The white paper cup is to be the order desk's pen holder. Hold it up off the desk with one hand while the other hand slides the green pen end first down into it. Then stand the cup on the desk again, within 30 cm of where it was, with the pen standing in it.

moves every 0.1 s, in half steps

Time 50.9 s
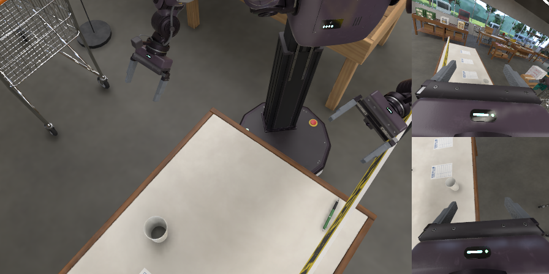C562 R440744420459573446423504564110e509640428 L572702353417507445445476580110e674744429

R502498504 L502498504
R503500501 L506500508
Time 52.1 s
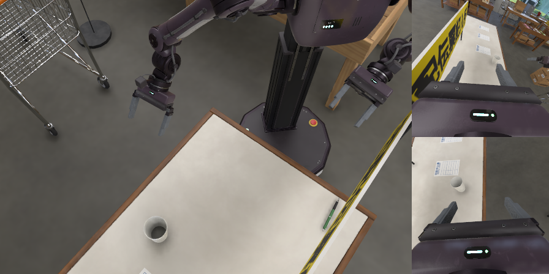C562 R442762397464573441417504555110e506649420 L583729384437538432423478560074e686748442

R508544440498490501500 L495596545507490488493e511530564
R506540445498490501500 L492592533506490490500e515528571
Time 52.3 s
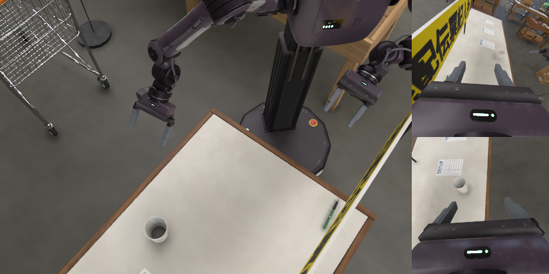C562 R442767390466572439415504552110e504652418 L582740388441543431420480556067e688752449

R507536452499492503500 L493584521505490491500e521512556
R507534456499492503497 L494580514504492494493e528492529
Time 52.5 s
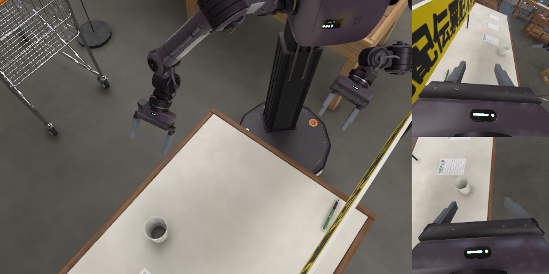C562 R443772385467572438413503549110e502655416 L580749391445546430417481553061e690753456

R508534454501492502500 L496582506502492495500e521484503
R506536450500490500500 L498584501500490496500e505490488
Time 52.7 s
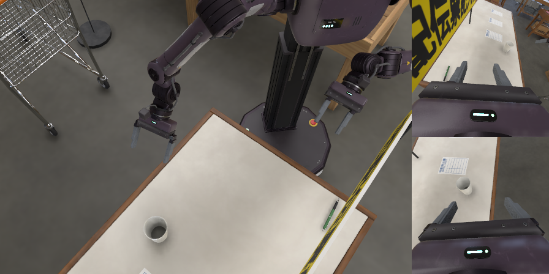C562 R444776379469572437411503546110e501658415 L580758391448548429415483550060e692752456

R507538447498490501496 L500590496499488494493e488502486
R506542445499490503500 L500598491499488494500e477514489
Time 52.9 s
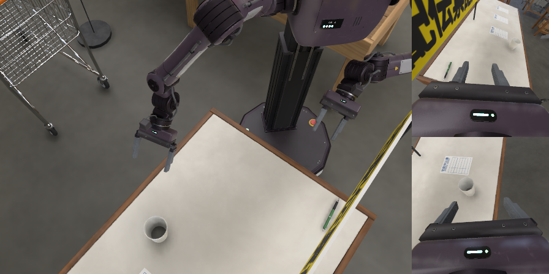C562 R444780373472571436410503543106e499662413 L579769390453549427413485547053e692752455

R509544442499488503500 L503602487499488494497e471520496
R510544439498488501500 L511602481497486495500
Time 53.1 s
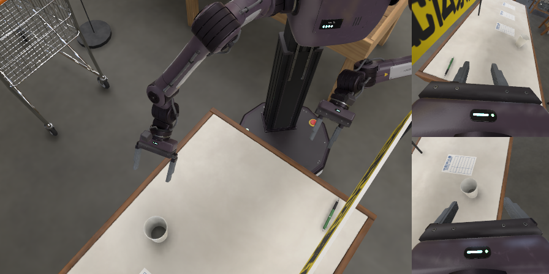C562 R445786366474571434408502538106e498667411 L580781388457550425410487542050e689754454

R508544440498488501500e499556476 L517598476497484495500
R506544441499488503500e518568464 L522598473499482494500
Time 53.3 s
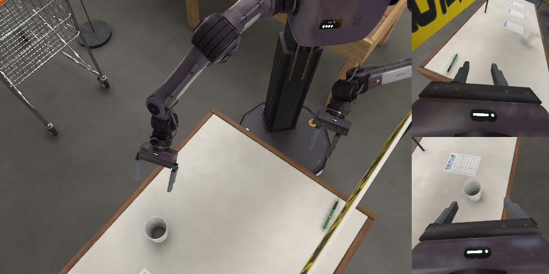C562 R445791359477570433406502534106e498673409 L582792385463550422408489537050e686756455

R507544443499488503500e530576461 L531594467499480494500
R509546442499488503500e531582464 L541590462498480492500
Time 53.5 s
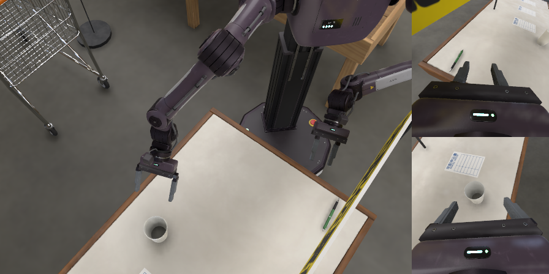C562 R446797352480570432405501530106e501681405 L585802380471551419405492530050e682759455

R508546445499488503500e529582472 L550584462498480492500
R509542451498488501500e525582479 L558578460498478492500
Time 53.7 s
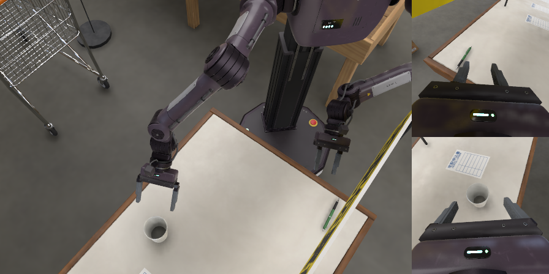C562 R446802346482570431403501525106e504690401 L591812376479551417403495522050e679760455

R507536461498490501500e522572487 L559566462499478494500
R504530471499492503500e517560494 L556550468499480494500
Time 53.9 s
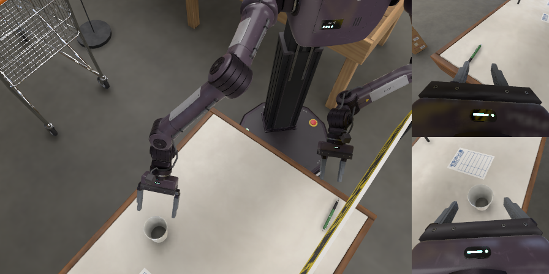C562 R447806341485570430402501522106e507698400 L597819371487551415401498514050e677761456

R502520481499494503500e513548498 L544534476500484496500
R502512490e511534499 L530520485501490497500
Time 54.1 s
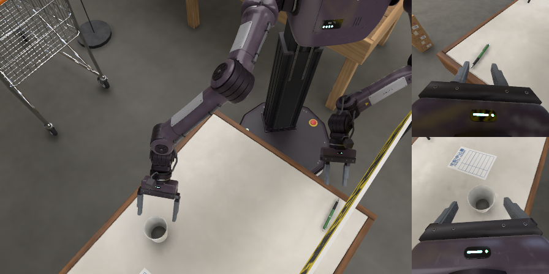C562 R447809339486569429402500519106e508703400 L601822369492552415400499509050e675762456

R501506497 L519508493499494498500
R502500499
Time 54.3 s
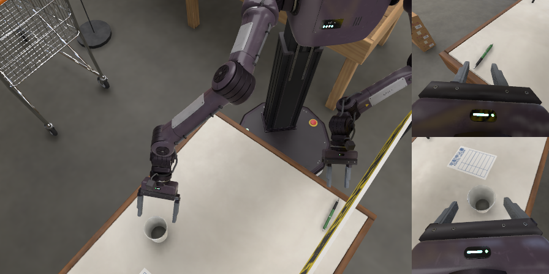C562 R447810339486569429402500520106e509705400 L603823368494551414400500507050e675762456

hold
L501498502
hold
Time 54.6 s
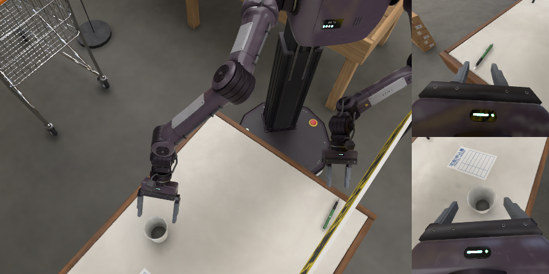C562 R447809339486569429402500520106e509705400 L603823368494551414400500507050e675762456

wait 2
R504496504
R504494504 L504496503
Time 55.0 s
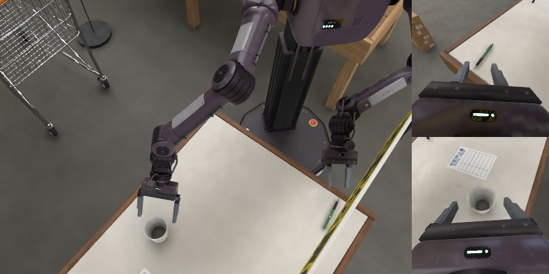C562 R447809339486569429402500520106e509705399 L603823368494551414400500507050e675762455

hold
R502496504
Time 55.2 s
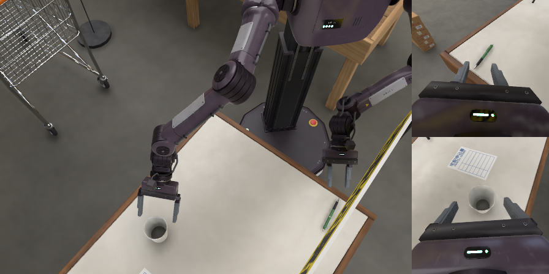C562 R447809339486569429402500520106e509705399 L603823368494551414400500507050e675762456

R502498504
R501498502500500500496 L501500502500500500497
R500502500 L499504498
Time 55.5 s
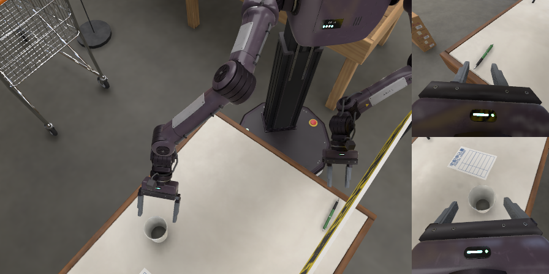C562 R447809339486569429402500520106e509705399 L603823368494551414400500507050e675762456

R499510498e499522503 L500510491
R497522490e506540504 L499520480
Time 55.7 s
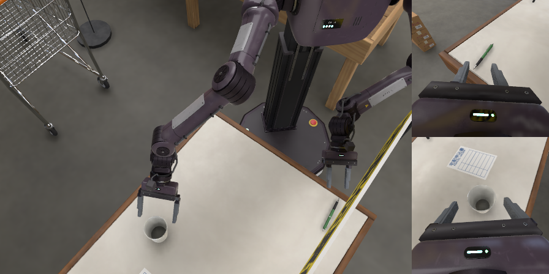C562 R447810339486569429402500520106e509707400 L603824367494551414400500507049e674762455

R496534482e504554509 L498530470500502500496
R493544477500500500496e497566517 L498536465500502500496
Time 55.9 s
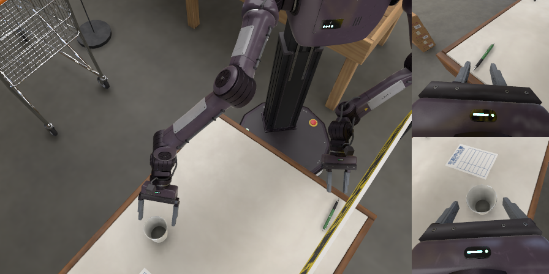C562 R446814336486570429402500519102e510712400 L603827363494551414400500507045e672763454

R490550476e488574526 L497540463
R492546479500500500496e486568529 L498532470501500502496
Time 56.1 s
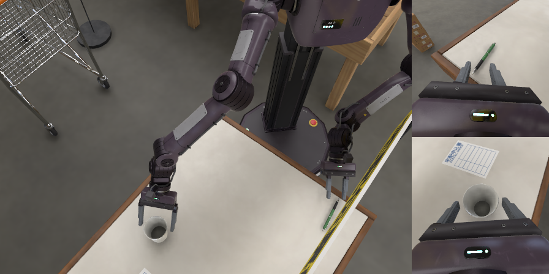C562 R445820333486570430402500519098e509720403 L602832359494551414400500508043e668763452

R496538487e486558529 L500524478
R500524491498502501496e487542524 L502518486500500500496
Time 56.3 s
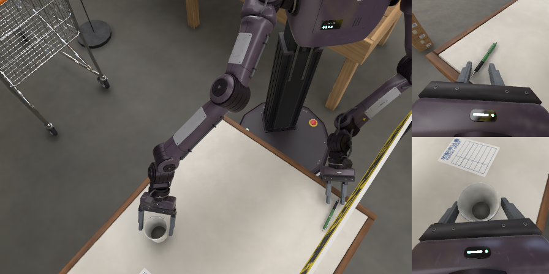C562 R444825331487570430402500519094e507726406 L602835356493552415400500508039e666764451

R502512495e491528518 L502510490
R502504499498500501496 L502504495500500500496
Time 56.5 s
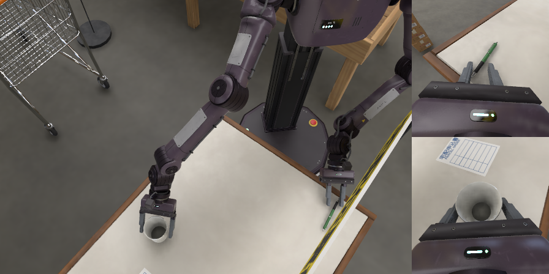C562 R444827330486569429402501520090e507729408 L602836355493551415400500508035e664764451

L503504496500500500500
R500498500501500502496 L501504497500500500496
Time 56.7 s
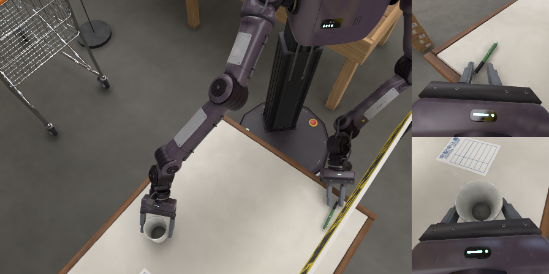C562 R444827330486569429402500520086e506730408 L602836355493551414400500508031e664764451

hold
R503498501500500500496 L501504497500500500496
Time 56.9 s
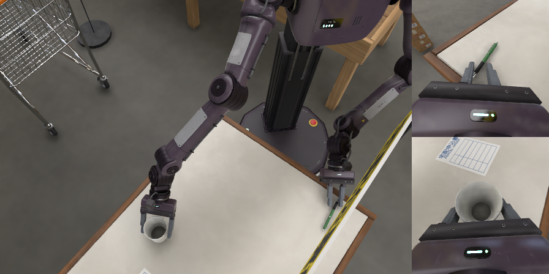C562 R444827330486569430402500520082e506730408 L602836355494551414400500507028e664764451

hold
R501496502500500500496 L502504499500502500496
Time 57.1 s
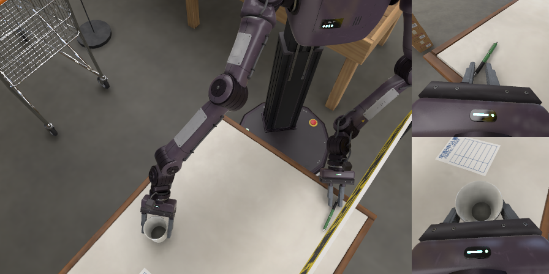C562 R444827330486569429402500520078e506730408 L602836355494551414400500507024e664764451

hold
R503496501500500500496 L502504499502500499496
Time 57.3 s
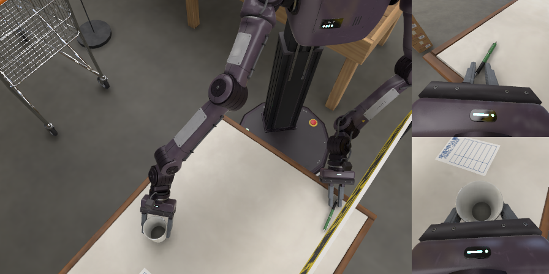C562 R444827330486570430402500520075e506730408 L602836355493551414400500508021e664764450

hold
R504498503 L502504499500500500496
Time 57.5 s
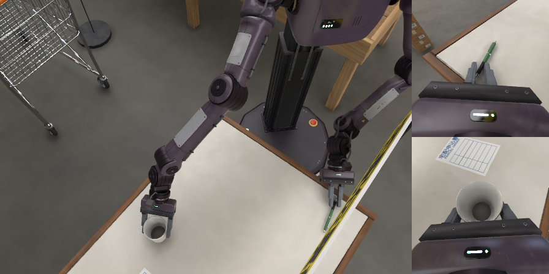C562 R444827330486570430402500520074e506730408 L602836355493551414400500508017e664764450

R502498504500500500496
L504504500500500500497
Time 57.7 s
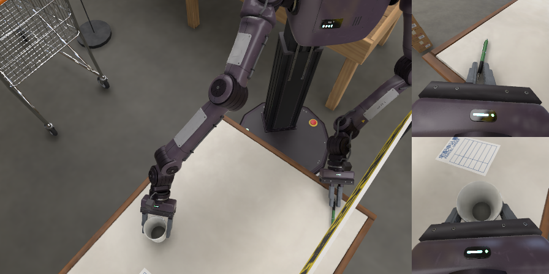C562 R444827330486570429402500520072e506730408 L602836355493551414400500508013e664764450

R501496502500500500496
L503504501502500499497
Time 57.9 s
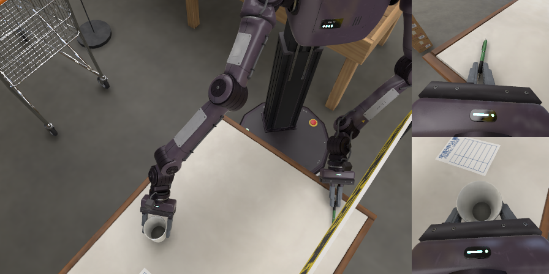C562 R444827330486570430402500520072e506730408 L602836355493551414400500508011e664764450

hold
R503498501500500500496
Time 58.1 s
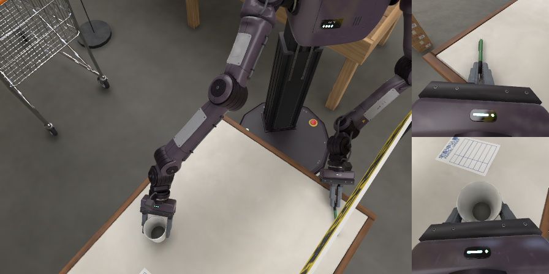C562 R444827330486570430402500520071e506730408 L602836355493551414400500508009e664764450

hold
L503504501500500500497
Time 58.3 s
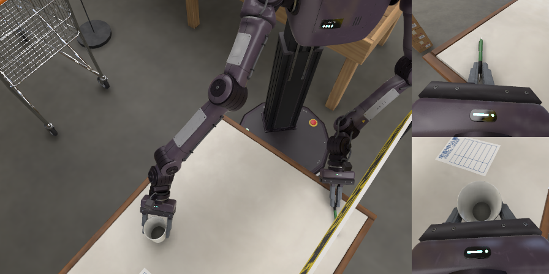C562 R444827330486570430402500520070e506730408 L602836355493551414400500508008e664764450

hold
R504496503500500500496
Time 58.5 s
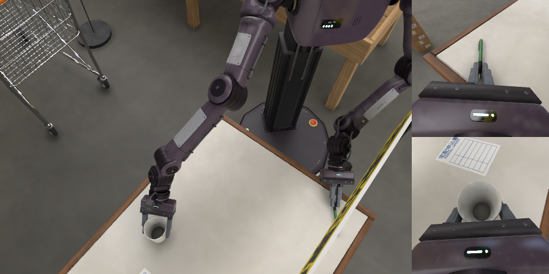C562 R444827330486570430402501520070e506730408 L602836355493551414400500508008e664764450

Le500494487
Le505486473
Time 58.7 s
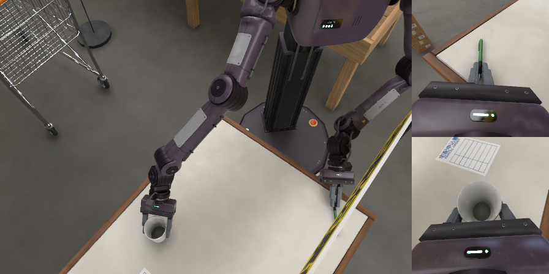C562 R444827330486570430402501520070e506730408 L602836355493551414400500508008e664763449

L501504502e504482467
Le502482468
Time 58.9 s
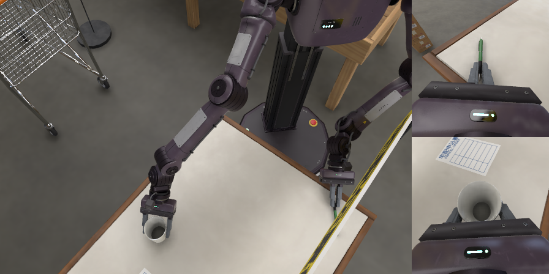C562 R444827330486570430402501520070e506730408 L602836355493551414400500508008e665761446

R502498504 Le500484473
Re489500505 L503504501
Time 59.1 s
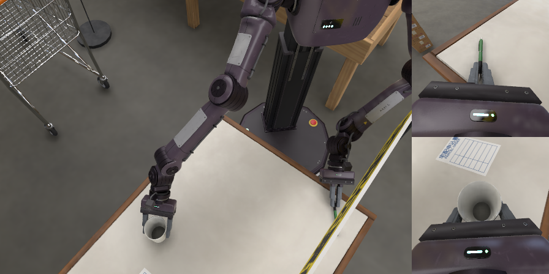C562 R444827330486570430402500520069e506730408 L602836355493551414400500508008e666760443

hold
Re485494505 L501502502
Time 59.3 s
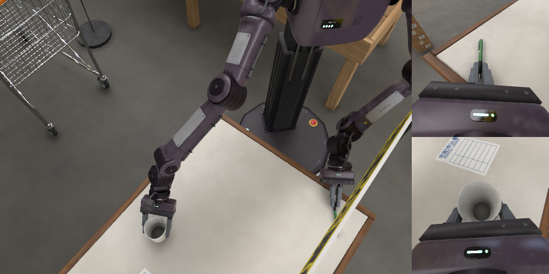C562 R444827330486570430402500520069e506729408 L602836355493551414400500508008e666759443

R503492501 L496500506502500504500
R505486502 L489492514502500508500
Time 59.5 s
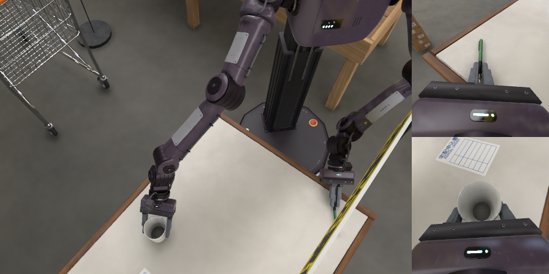C562 R444827330486570430402501520069e504728408 L601836355492551415400498508008e666759443

R509478505 L480482528501500515500
R512472507498498501500 L473470536501498524500
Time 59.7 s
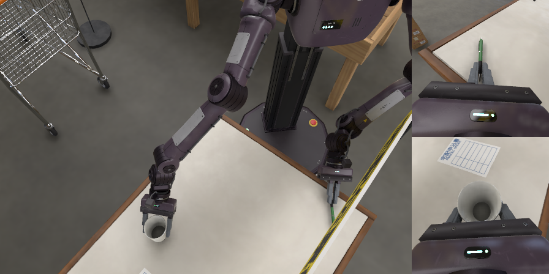C562 R445825330486570430402500520069e506725406 L598834358489551415401491508008e668760444

R521470512500494500500 L464462545502498530500
R529470513501488502500 L456456546503498534500
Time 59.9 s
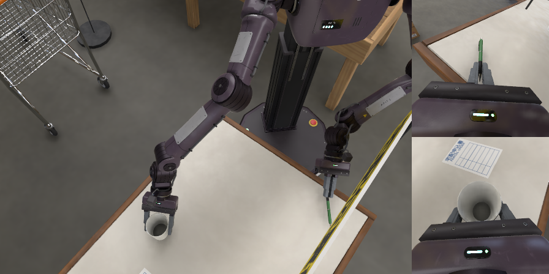C562 R447821331488570429401500517069e509722404 L594829363483550415402479507008e670760446

R536474514500480500500 L450456547504498536500
R539478516500478500500 L451456545507498537500
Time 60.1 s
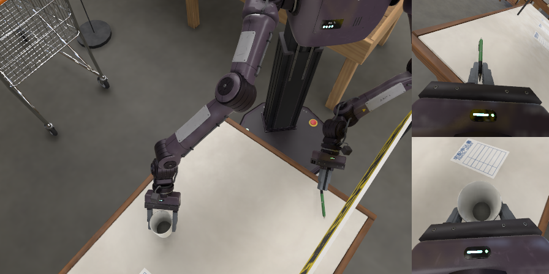C562 R451819333494570428400500509069e511720402 L588825368477550416406466505008e672760448

R544480516500476500500 L452456542509498536500
R547482519500476500500 L452456537511500535500
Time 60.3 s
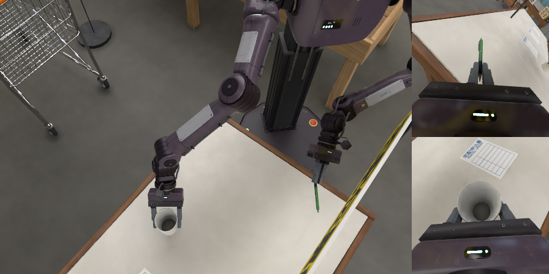C562 R456817334500570428400500500069e514719401 L583820372471549418412453503008e673761451

R548486521500476500500 L451458536512500534500
R547486519499476498500 L452456535513500536500
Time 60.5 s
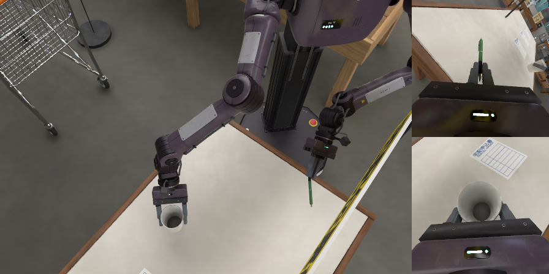C562 R461816336507570428400500491069e516719400 L577815376465549421419442500008e674762452

R546488520499476498500e507508501 L453456532515500535500
R548490521500474500500e509508500 L452456528516502532500
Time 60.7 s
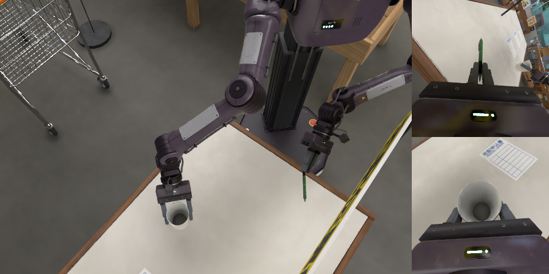C562 R466815338513569429402500481069e518720400 L572810379458549424427432496008e674762454

R549490523500474500500 L453456526518502531500
R551492522500476500500 L456458524522500531500
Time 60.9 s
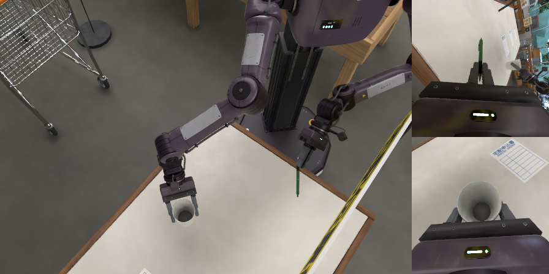C562 R471814341520570431404500472069e520721400 L566806382452549428436424491008e674763455

R551492522500476500500 L459456520521500530500
R549492523500476500500 L458454519521502530500
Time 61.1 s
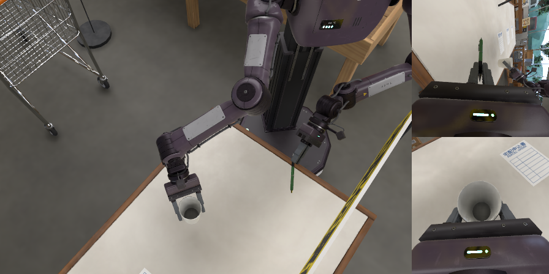C562 R477813343526570433407500464069e522722400 L562801384446550432445418484008e674763456

R551492522499476498500 L460456518525502528500
R552494523499476498500 L461456517527500527500
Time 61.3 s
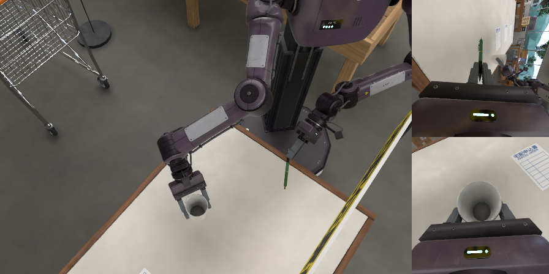C562 R482813345532569436411500455069e524724400 L557796386441550437453415476008e673764457

R553494525500474500500 L462454514527500527500
R550492524500476500500 L466456512526500525500
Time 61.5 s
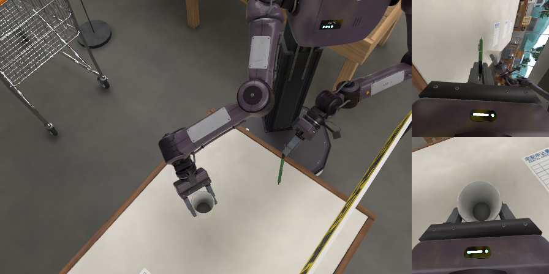C562 R488812347538570439415500447069e526726401 L553791387436550442462414467008e671765457

R546494520500480500500 L473462509523498520500
R530496521501484502500e483474493 L479468506520498517500
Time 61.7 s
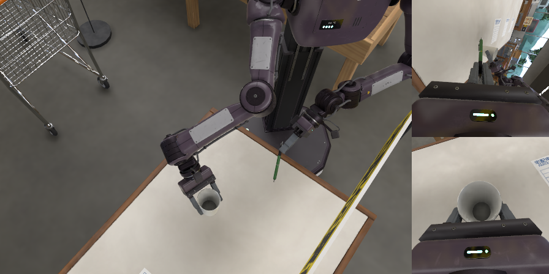C562 R492812349542570442419500441069e527727401 L550788387433551446468414459008e668766458

R535496521500484500500e455432482 L479470506520500517500
R550492520499478498500e463438485 L476464505524498517500
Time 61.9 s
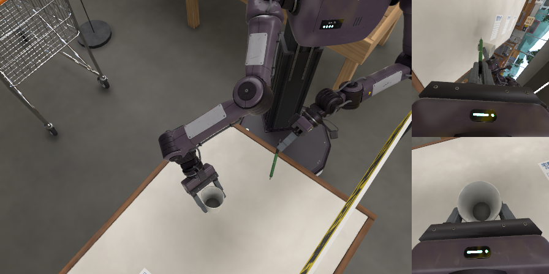C562 R496812351546569444423499436069e523720399 L547784388430551450474416452008e666766458

R558492523501474497500e482456491 L475458503529496519500
R560492526502474499500e488462493 L479456502530496521500e467502483
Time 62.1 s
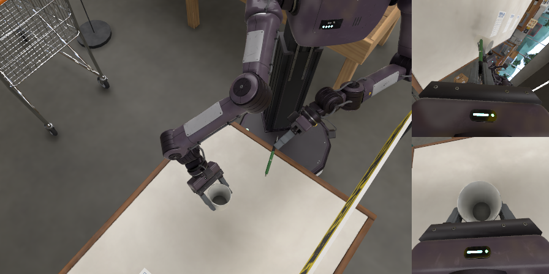C562 R502811354551569449430500429069e521716398 L544780388427551454481421442008e662767458

R561490528500476500500e495464494 L480460501531494518500e467498478
R559490529500476500500e497472495 L484460499531494518500
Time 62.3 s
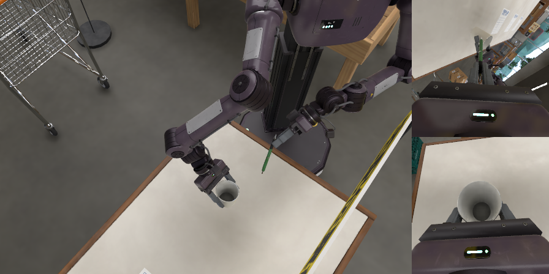C562 R509810357556569454437500423069e521711397 L542775388425551459488427432008e659767456

R559492529502476499500e506474495 L484460499531492518500
R560492531502476499500e511478495 L486462498532490515500
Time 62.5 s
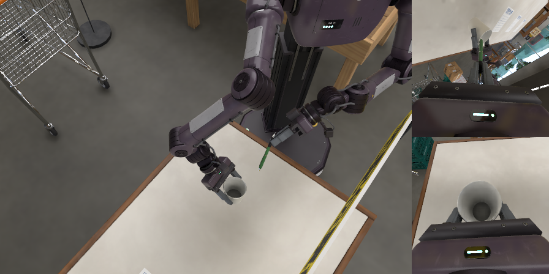C562 R516810360560569460444500417069e522708396 L540771387423551462495436424008e654768456

R562490530500476500500e515478495 L488462495531490514500
R555490526500480500500e513474496 L492464493531488514500
